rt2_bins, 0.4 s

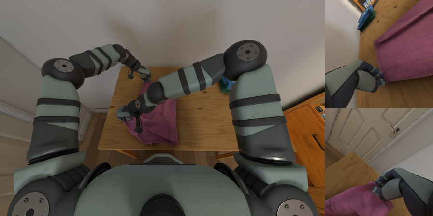R 331 174 78, 0 11 -99, 22 97 10, 0, tips 14 36 102, 18 49 105, 4 49 105, -11 44 103. L 623 112 40, -1 13 -99, -35 93 12, 0, tips 14 -36 103, 17 -49 105, 3 -48 104, -11 -43 103. Base. Head 0 60. Camera 121 1 563, 49 0 -87, 0 -100 0

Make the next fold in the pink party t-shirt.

0 126 107 144 141 125 138 255 128 128 128 128 128 128 128 128 128 128 128 128 128 119 133 145 130 123 255 128 128 128 128 128 128 128 128 128 128 128 128 128 128 128 128 128
